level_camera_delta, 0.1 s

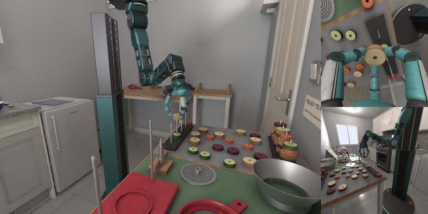R 79 224 738, 0 100 0, -25 0 97, 43, tips 0 -29 152, 28 16 152, -24 14 152. Base. Camera 1231, 0 25 97, 100 2 0

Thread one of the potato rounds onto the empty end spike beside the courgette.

R470500487499509501485t500523490i473484486m526485485
